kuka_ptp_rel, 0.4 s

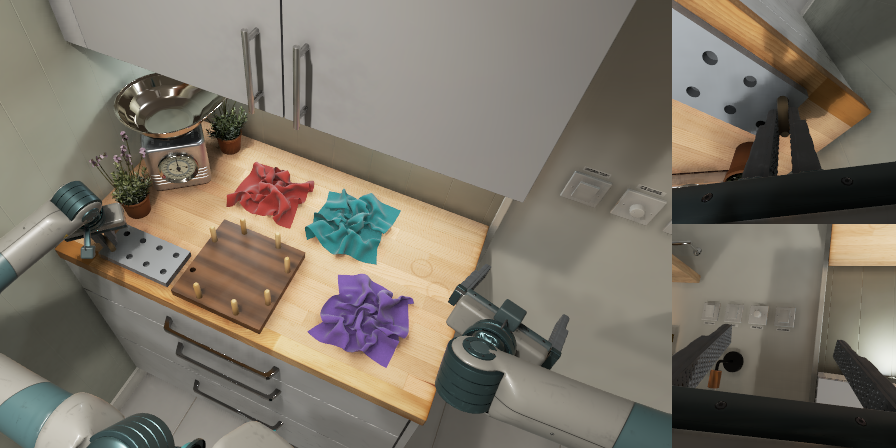R joints 143 42 -94 136 -99 102 -78, 518 -223 401, 85 -24 -47, 27 96 0, 128. L joints 126 95 -116 110 -107 91 -120, 465 671 59, 24 25 -94, -72 70 0, 13. Torso joints 649. Base. Camera 19 -74 1092, 57 20 -79, 41 -91 6

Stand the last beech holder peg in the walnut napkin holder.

L: PTP_REL {A1 1.48, A2 -0.93, A3 3.51, A4 -0.72, A5 2.50, A6 4.16, A7 -1.35}
L: GRIP(0.0)
